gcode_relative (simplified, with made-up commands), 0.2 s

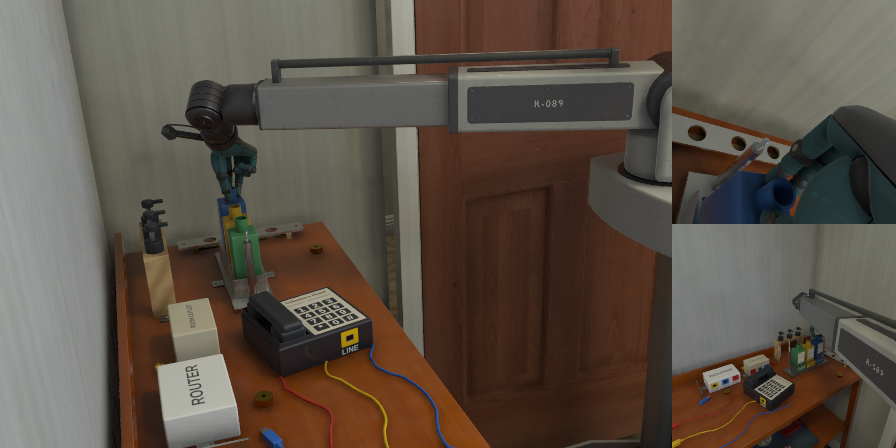R 704 -458 164, 1 0 -100, -50 -87 0, 14, tips 14 31 121, 24 61 123, 6 58 123, -8 29 64, -17 31 56. Base. Camera 936 1016 666, -27 -89 -37, -95 31 -7

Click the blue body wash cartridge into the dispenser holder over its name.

G91 G1 X0.1 Y0.7 Z-8.3 A0.0 B0.0 C0.0 S0.4
